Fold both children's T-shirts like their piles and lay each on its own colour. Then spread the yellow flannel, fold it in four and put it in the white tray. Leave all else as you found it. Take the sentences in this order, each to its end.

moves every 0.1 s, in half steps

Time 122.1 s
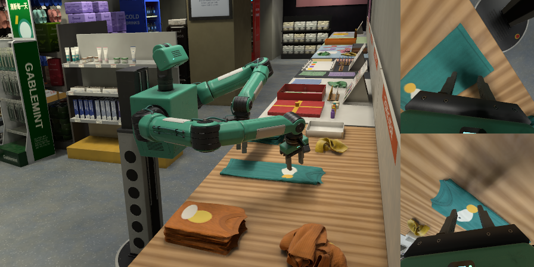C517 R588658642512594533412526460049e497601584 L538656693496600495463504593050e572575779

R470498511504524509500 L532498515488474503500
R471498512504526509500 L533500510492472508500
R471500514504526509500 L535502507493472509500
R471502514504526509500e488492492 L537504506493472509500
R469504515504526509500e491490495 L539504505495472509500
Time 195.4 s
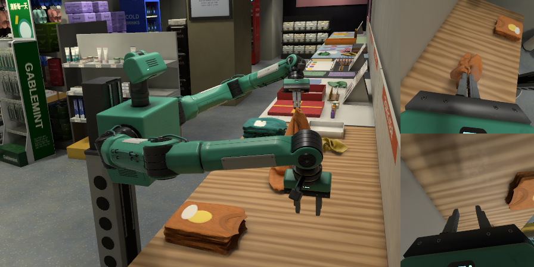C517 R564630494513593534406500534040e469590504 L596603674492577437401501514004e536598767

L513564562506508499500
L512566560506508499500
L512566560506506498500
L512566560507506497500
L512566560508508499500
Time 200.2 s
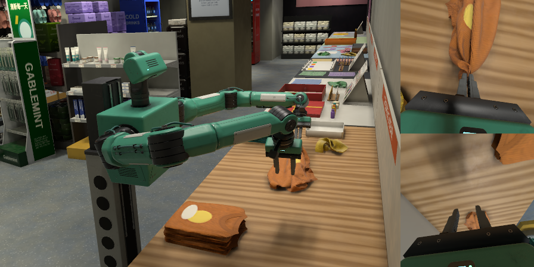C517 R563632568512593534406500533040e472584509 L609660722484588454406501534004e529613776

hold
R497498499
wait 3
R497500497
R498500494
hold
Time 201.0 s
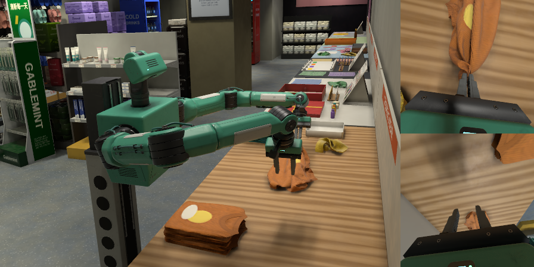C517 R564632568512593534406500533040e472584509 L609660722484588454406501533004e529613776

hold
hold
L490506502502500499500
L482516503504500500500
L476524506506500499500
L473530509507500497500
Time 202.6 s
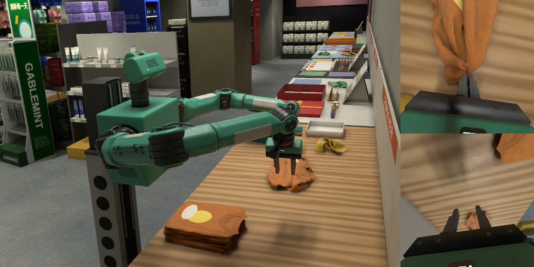C517 R564633568512593534406500533040e473584509 L600672725487592464406500533012e521615783

R513508531
R520510542 L498496501
R527514554 L499488503
R530514561500500500500e549498544 L501478506
R532516565 L503464507
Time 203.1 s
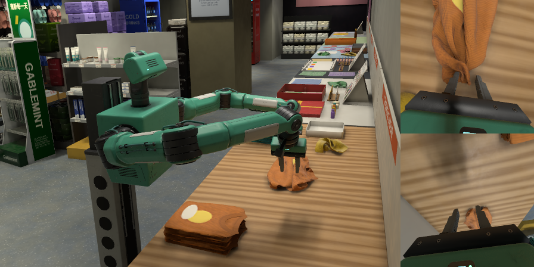C517 R570636579512593534406500533040e482584517 L600671726487592464406500533040e521614783

R532516565 L505454507
R534518564 L506452504
R533516562 L507454501
R531516563 L508456494
R531516563 L510462487
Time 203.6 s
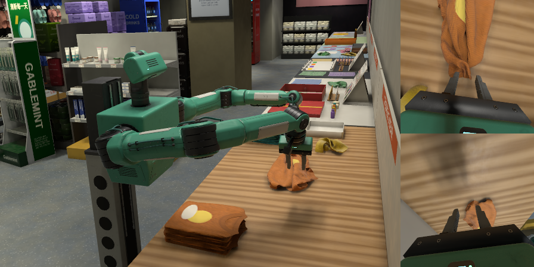C517 R580641599511593534406499533040e495586530 L602658727487592464406500533040e523612782

R532516565 L516466480
R532516565 L521468472502500499500
R531516563e539510566 L525470461e535484465
R530516561 L527472456502500499500
R527512554 L528478453504500498500
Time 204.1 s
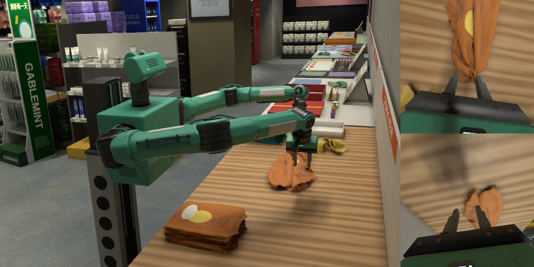C517 R590646616511593534406499533040e505589546 L609651719487593464406500533040e530609775

R522510547 L527484452
R517508534 L521488458
R510506524 L514492470
R505500511 L505494485
hold
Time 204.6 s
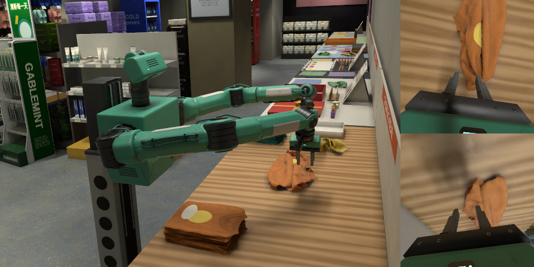C517 R594649625511593534406499533040e509592556 L614648710487593466406499533040e537608768

hold
hold
R501504506498504501500 L500502496502496499497
R505510517498508501500 L502506490504492498500
R511518530496512502500 L503512486504486498500
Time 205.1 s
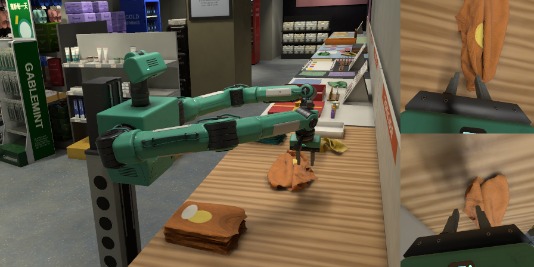C517 R595649626512594533406499535040e510592558 L614649709488593466405500531037e537608767

R516524537494514502500 L505518481506482498500
R516530539492516501500 L505526481508478499500
R516536537492518501500 L505530481508478499500
R513538531493518503500 L503534481508478499500
R509540527493516503500 L501538482507476497500
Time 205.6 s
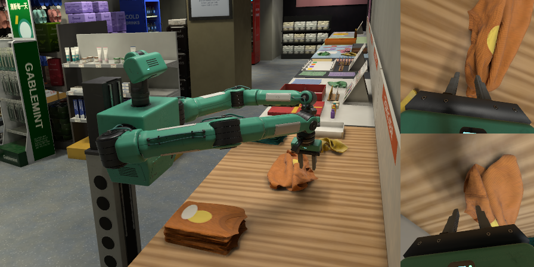C517 R600659637513596525413499549040e514596573 L616657704496596471401499512037e538610766

R507540521494514501500 L498542486507478497500
R504544516496510500500 L497542488506480499500
R504546509498506501500 L495546489504488498500e507506495
R503546507 L496550491e504510494
R499536503 L495540493
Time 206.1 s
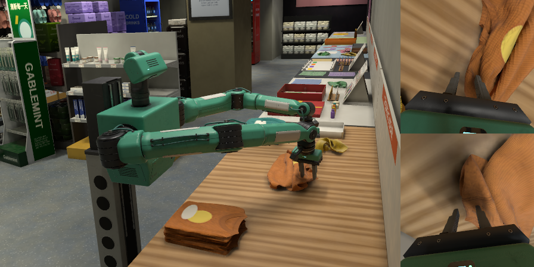C517 R602670641514597520417500556040e516603581 L616669701501597475400500497037e538612766

R498522501 L496528495500500500500
R497510499 L497512497
hold
hold
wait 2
R497500499 L497498499
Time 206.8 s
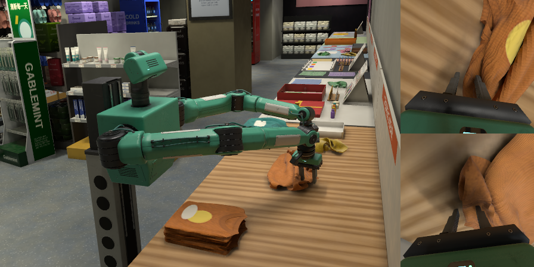C517 R603675641514597520417500556040e516605582 L616674701501597475400500497037e538614766

L497500499
R498502501 L497502497
R498502501 L498504496
R496502500 L498504496
R497502499 L497504499
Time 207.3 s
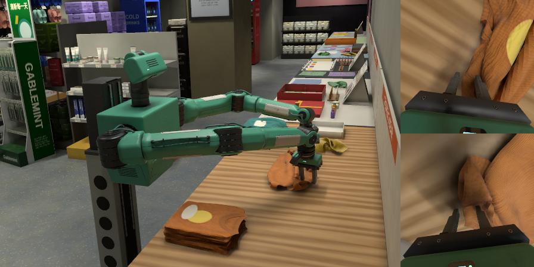C517 R603676641514597520417500556040e516606582 L616675700501597475400500497037e538614766

R497502499 L497504499
R498504501
hold
hold
R497504499
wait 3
R497504499499500498486 L497504499500500500489
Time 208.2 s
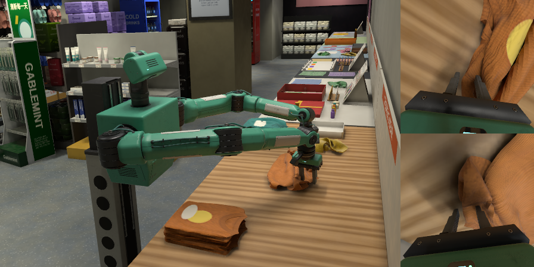C517 R603676641514597520417500556040e516606583 L616675700501597475400500497037e538614765

hold
hold
R499504498500500500500
hold
hold
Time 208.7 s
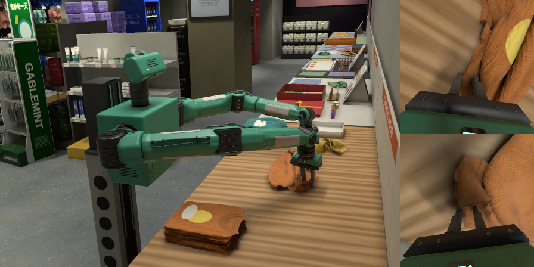C517 R603676642514597520417500556026e516606583 L616675700501597475400500497026e538614765

R499504498499500498490 L499504498502500499490
R499504498499500498490 L499504498502500499490
R499504498500500500490 L500504500500500500495
hold
hold
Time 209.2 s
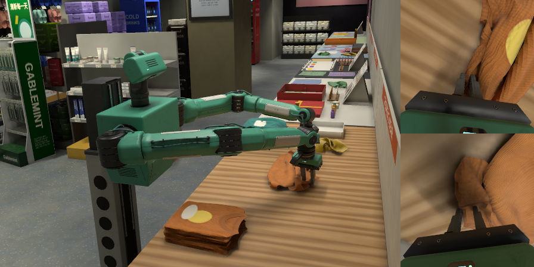C517 R603676642513597521417499556026e516607583 L616675700500597475400500497012e539614765

R499506498499500498500
R498506496499500498495
R498504496
hold
hold
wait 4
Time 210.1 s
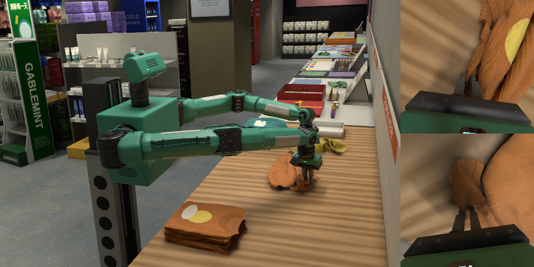C517 R603676642514597521417500556012e516606583 L616675700500597475400500497012e539614765

R498506496499500498494 L498504501501500497494
R498506496499500498494 L498504501501500497494
L497504499500500500494
hold
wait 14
R499506498
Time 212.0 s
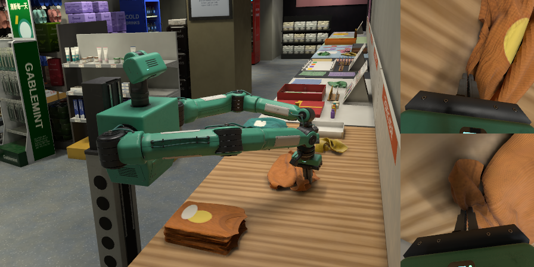C517 R603676642514597521417500556005e516606583 L616675700501597475400500497003e538614765

hold
hold
hold
R498506496500500500500
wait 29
R497498497 L498498501
R495490498 L498490501
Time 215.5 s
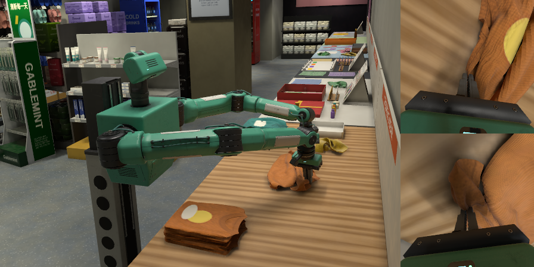C517 R603676642514597521417500556005e516606583 L616675700501597475400500497003e538614765

R493480499 L498480501
R488468498 L496468502
R487458499 L493458503
R484454498500498500500 L493454503
R484446498 L493448503500502500500
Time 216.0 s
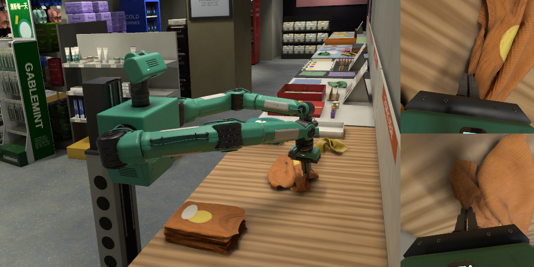C517 R601669642514597520417500556004e515600579 L616668701501597475400500497003e537612767

R481440497500496500500 L492440501500504500500
R478434499500492500500 L488434498500510500500
R474430496502490499500 L483430496498514501500
R473428492502490499500 L480428493498516501500
R470428491502490499500 L479428492498516501500
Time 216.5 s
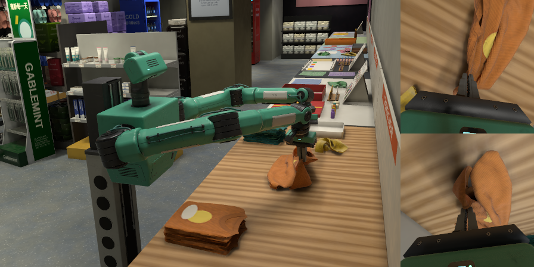C517 R596652641513597522414500551004e513589573 L613652701499597474400500505003e537607767

R470428491502490499500 L476430490498516501500e502476495
R469428489503490501500 L476430489498516501500e500476496
R469430489503490501500 L475430487498514501500e505480491
R469430489502490499500 L475430487498514501500e503482492
R469428489502488499500 L473428488498516501500e506478489
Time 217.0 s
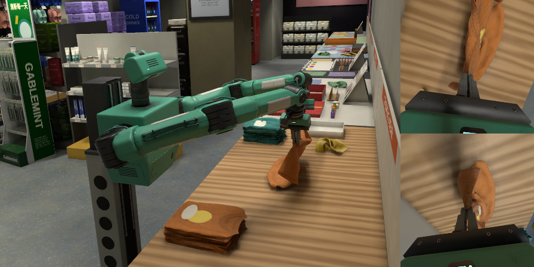C517 R588631639511596525409500542004e508579566 L606631698494596473402500521003e537601767

R469428487502488499500 L473428488498516501500
R469428489502490499500 L475428487498516501500
R471428488502492499500 L477428488498514501500
R474428489502494499500 L477428488496508502500
R474426489504498498500e484468494 L477428488
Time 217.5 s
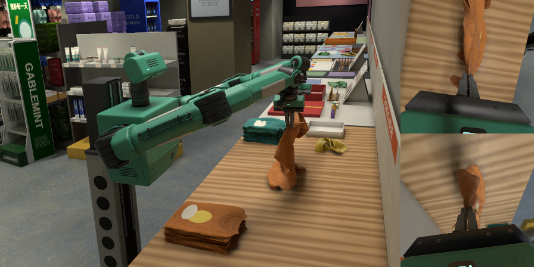C517 R581612636510596528406500534004e504570561 L600612695490595472406500533003e538595764

R474426489e481466495 L478428490498500501500
R474426489504500500500e484470498 L478428490496500502500
R476426489 L480428489
R477428488504500498500 L479430487498500501500e500468485
R476426489 L477428488496500500500e496454486
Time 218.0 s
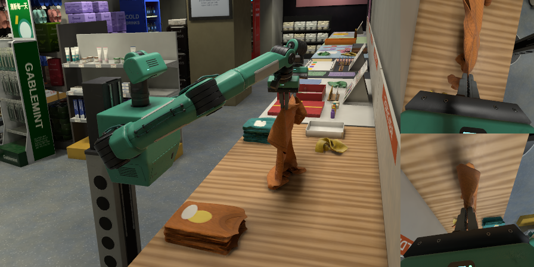C517 R575592633511595531406500534004e498561559 L595593693489595469406500533003e538587760

R473426488502500499500 L477426488e490446487
R476426489504500498500 L478428490498500501500e492446482
R477426488 L480428489496500502500e490450482
R477428488504500498500 L479430487e491450480
R477430488 L480430489498500501500e489450479
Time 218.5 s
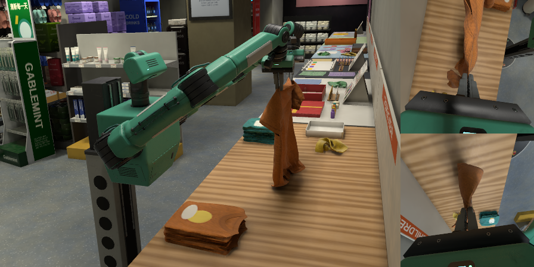C517 R569572630512594533406500533004e493553559 L590574690488593466406500534003e535573757

R479432487502500499500 L480432489498500501500e488450477
R481438491504500500500 L483438490498500501500e492460475
R483444492 L485448491498500501500e492466477
R485452491502500499500 L485454491e488466481
R486460493 L486460493497498499500e491472484
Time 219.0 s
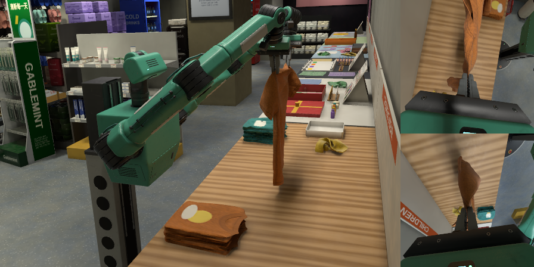C517 R565556628512593536406500534004e489548562 L586559687487593465406500534003e532561752

R487466495 L489466494e496478484
R490474496502500499500 L491474495498500501500e496482486
R494482496 L494480496e497484488
R496490495 Le499492492
hold
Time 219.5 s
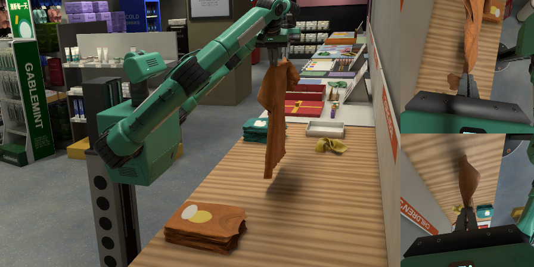C517 R564551627513592536406500534004e488546563 L585553686487592463406500533003e530557750

L496498500
hold
hold
hold
hold
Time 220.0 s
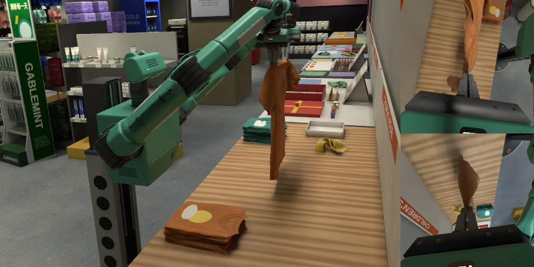C517 R564551627513592536406500534004e488546563 L585553687487592463406500533003e530557750

L495498498
hold
hold
hold
hold
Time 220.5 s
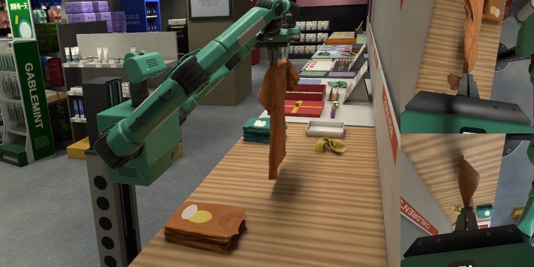C517 R564551627513592536406500534004e488546563 L585553687487592463406500533003e530557750

hold
hold
hold
hold
hold
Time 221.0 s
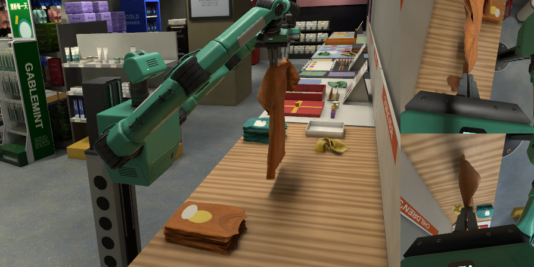C517 R564551627513592536406500534004e488546563 L585553686487592463406500533003e530557750

hold
hold
hold
hold
hold
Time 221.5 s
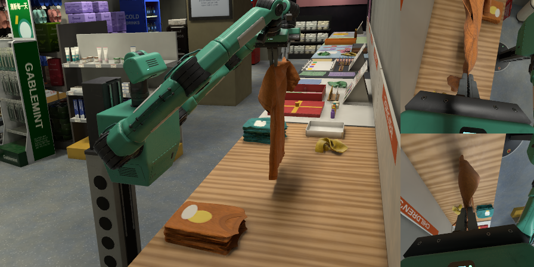C517 R564551627513592536406500534004e488546563 L585553686487592463406500533003e530557750

hold
hold
hold
hold
hold
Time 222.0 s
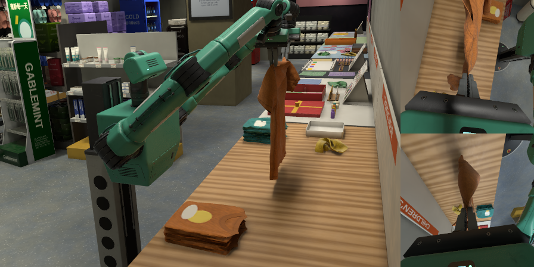C517 R564551627513592536406500534004e488546563 L585553686487592463406500533003e530557750

hold
hold
hold
hold
hold
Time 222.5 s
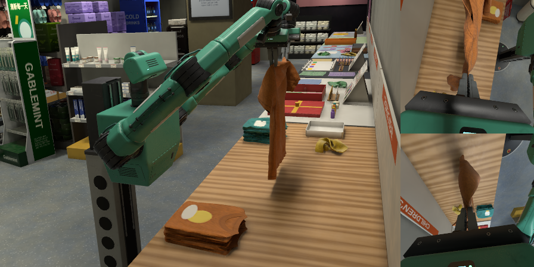C517 R564551627513592536406500534004e488546563 L585553686487592463406500533003e530557750

hold
hold
hold
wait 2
L497498497
R496498495 L496498495 B500501500
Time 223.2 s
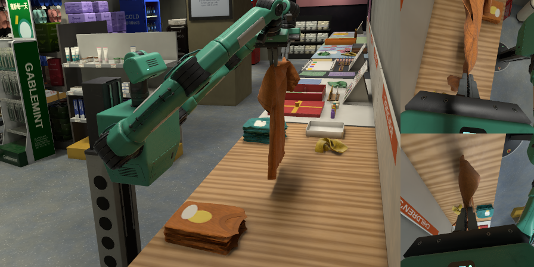C517 R564551627513592536406500534004e488546563 L585553686487592463406500533003e530557750

R495498493 L495498493 B500502500
R495498493 L495498493 B500503500
R493498494 L495498493 B500503500
R493498490 L494498492 B500504500
R492498486 L493496488 B499506500
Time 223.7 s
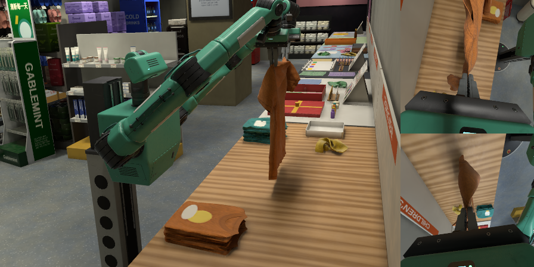C517 R564551627513592536406500534004e488546563 L585553686487592463406500533003e530557751

R492498486 L494496485 B499507500
R492498486 L492498486 B499507500
R493498483 L493498483 B500508501
R491498480 L491498480 B500509501
R491498480 L491498480 B500510500
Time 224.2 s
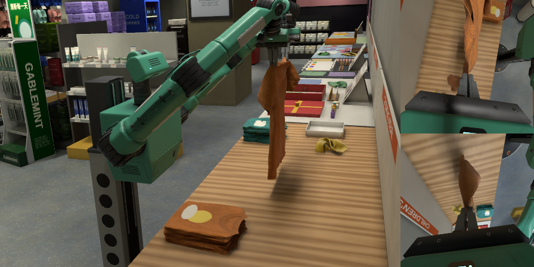C517 R564550627513592536406500533004e488546564 L585553686487592463406500533003e532556754

R491498480 L491498480 B499510500
R490498476 L490496476 B499511500
R487498475 L489496474 B499512500
R489498474 L489498474 B499512500
R491498473 L491500473 B499513501
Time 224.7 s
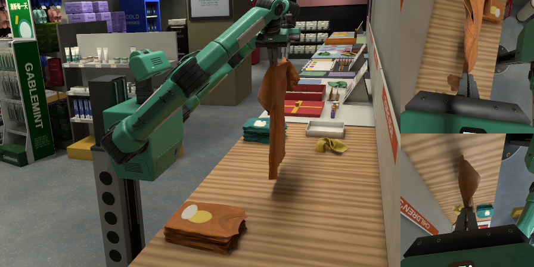C517 R564550627513592536406500533004e488547564 L585553686487592463406500533003e534555757

R490498472 L490498472 B499514501
R488498471 L488498472 B499515500
R488498471 L488498472e500490485 B499515500
R489498468 L489496468 B499515501
R489498468 L488496466 B499515501
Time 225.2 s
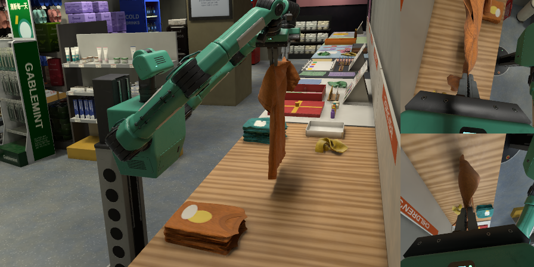C517 R564550627513592536406500533004e488548566 L585553687487592463406500533003e536553762

R487498469 L489498468 B499515500
R488498466 L489498468 B499516500
R488498466 L488498466 B499517501
R487498469 L489498468 B499517501
R487498469 L489498468500502500500 B499517500
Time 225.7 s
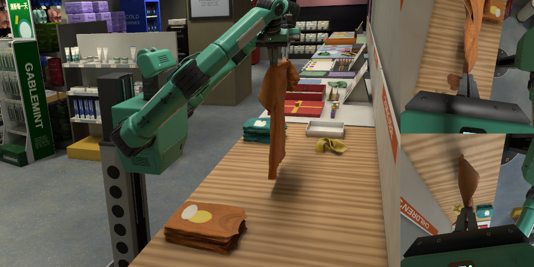C517 R564550628513592536406500533004e488549569 L585553687487592463406500533003e540552766

R487498464 L487498464 B499518500
R487498464 L487498464 B499517500
R488498466e488502481 L488498466 B499517501
R486498467 L486496467 B499517501
R486498467 L486496467 B498518500
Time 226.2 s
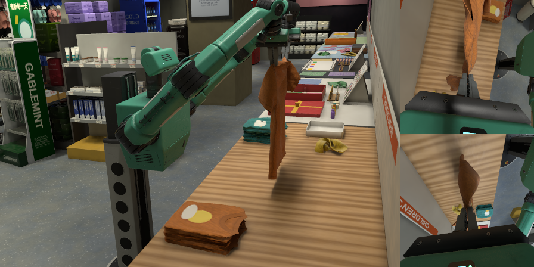C517 R564550628513592537406500533004e487550572 L585553687487592464406500533003e543550770

R488498466 L488498466 B498517500
R488498466 L488498466e500490474 B499517501
R488498466 L489498468 B499517501
R488500466 L488498466 B499517500
R488498471 L489498470 B499516500
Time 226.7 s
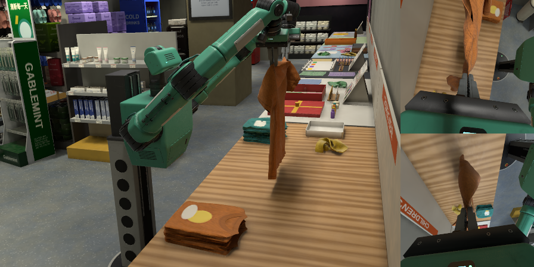C517 R564550628513592537406500533004e486551576 L585553687487592463406500533003e546548774

R488498471 L490498472 B499515501
R489498470 L489498470 B499516501
R490498472500502500500 L488498472 B499515500
R488498472 L488498472 B499515500
R489498474 L491498473 B499514500
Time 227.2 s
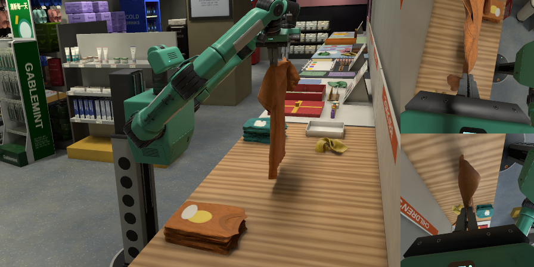C517 R564550628513592537406500533004e486553579 L585553687487592464406500533003e548547777

R489498474 L489498474 B499514501
R490498476 L490500476 B499513501
R491498478 L491498478 B499512500
R491498478 L493498479 B500511500
R491498478 L491498480 B500511500
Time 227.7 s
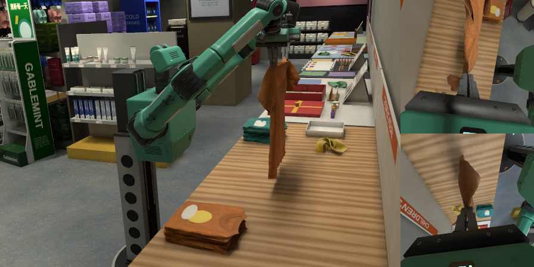C517 R564550628513592537406500533004e486554583 L585553688487592463406500533003e551546779

R494498481e494498496 L492500482 B499510500
R494498485 L493498483 B499509500
R490496487 L491496484 B499508501
R492498486 L492498486 B500508501
R495500487 L495500487 B500507500
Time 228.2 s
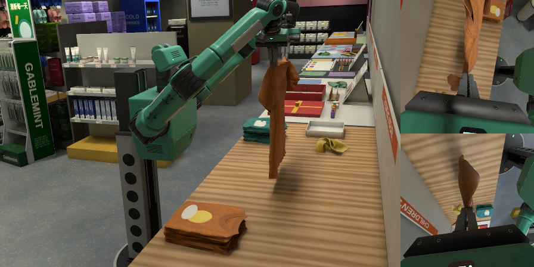C517 R564550628513592537406500533004e485554586 L585553688487592463406500533003e552546780

R495500489 L496498491e496496486 B500506500
R494498492 L494498492 B499505500
R493496494 L493496494 B499504500
R494496496 L494498496 B500503500
B500502500
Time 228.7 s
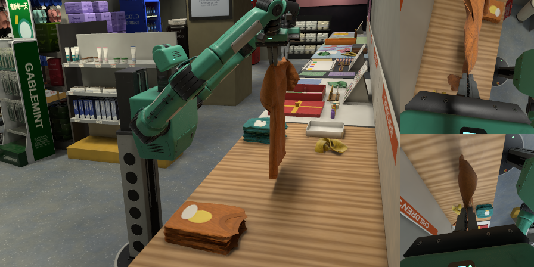C517 R564550628513592537406500533004e485555588 L585553688487592463406500533003e552545781

R499500498 L499500498
B500501500
hold
hold
hold
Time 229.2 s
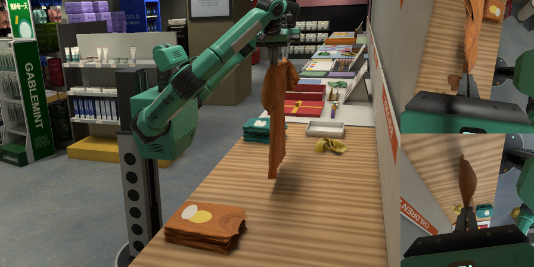C517 R564550628513592537406500533004e485555588 L585553688487592463406500533003e552545781

L498498501
hold
hold
hold
hold
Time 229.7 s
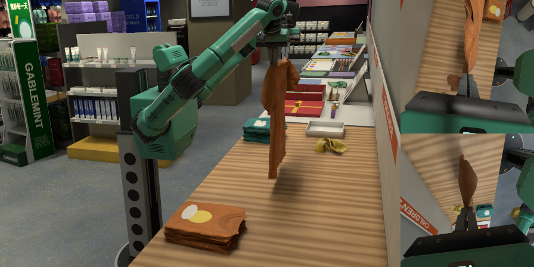C517 R564550628513592537406500533004e485555588 L585553688487592463406500533003e552545781

hold
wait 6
R491498504499500498500 L491498504499500498500
R483500505 L483500507
R473500509498500494500 L474500511500500496500
R466500512497500493500 L467500514499500492500
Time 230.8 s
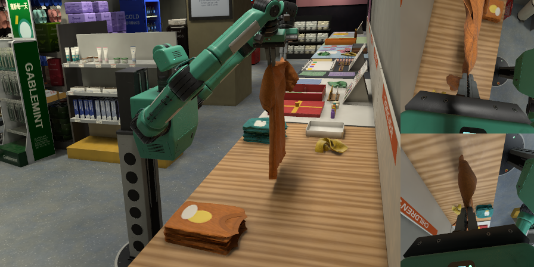C517 R561551629515592536406502533004e482555586 L582554689489592463406501533003e551544784

R458502514495500493500 L457502516498500490500
R450504515494500492500 L451502518498500490500
R441506519495500489500 L444506522497500488500
R433506522495500487500 L435506525496500486500e475492554
R426508525493500488500 L425508528498500486500e470490556
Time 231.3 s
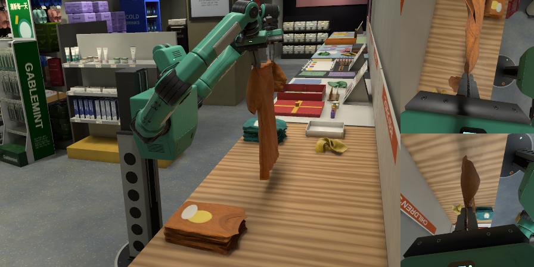C517 R548553634523592531406513533004e471557578 L569555694499592461406513532003e546543797

R418512528492500486500 L419510530497500484500e469492555
R417514529493500483500 L419512530497500484500e469496555
R416514527491500484500 L417514531497500484500e467496551
R418514526492500486500 L417514531497500484500e466496547
R418516528495500487500e445508484 L419516530496500484500e467498545
